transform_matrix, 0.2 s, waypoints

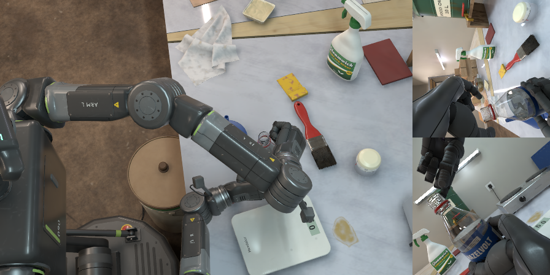R 575 115 114, 60 79 -10, 79 -57 24, 53, tips 15 17 124, 22 85 125, 5 83 125, -11 83 122, -27 84 109. L 572 98 246, -43 61 -67, -82 -57 1, 38, tips 15 -11 124, 15 -84 125, 6 -44 74, -10 -40 66, -21 -39 60. Camera 427 -381 1231, 0 46 -89, 99 -13 -7
right matrix: -0.134 0.785 0.604 0.575 0.219 -0.571 0.791 0.115 0.967 0.238 -0.095 0.114; gripper: 0.053; thumb: 0.015 0.017 0.124; index: 0.022 0.085 0.125; middle: 0.005 0.083 0.125; ring: -0.011 0.083 0.122; little: -0.027 0.084 0.109
left matrix: 0.380 -0.819 -0.430 0.572 -0.549 -0.573 0.608 0.098 -0.744 0.005 -0.668 0.246; gripper: 0.038; thumb: 0.015 -0.011 0.124; index: 0.015 -0.084 0.125; middle: 0.006 -0.044 0.074; ring: -0.010 -0.040 0.066; little: -0.021 -0.039 0.060

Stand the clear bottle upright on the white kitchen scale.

right matrix: -0.144 0.783 0.605 0.575 0.226 -0.569 0.791 0.114 0.963 0.251 -0.095 0.111; gripper: 0.037; thumb: 0.016 0.052 0.113; index: 0.023 0.067 0.123; middle: 0.005 0.073 0.123; ring: -0.011 0.077 0.121; little: -0.027 0.081 0.110
left matrix: 0.355 -0.844 -0.402 0.573 -0.565 -0.536 0.627 0.095 -0.744 0.004 -0.668 0.245; thumb: 0.015 -0.010 0.124; little: -0.022 -0.039 0.060
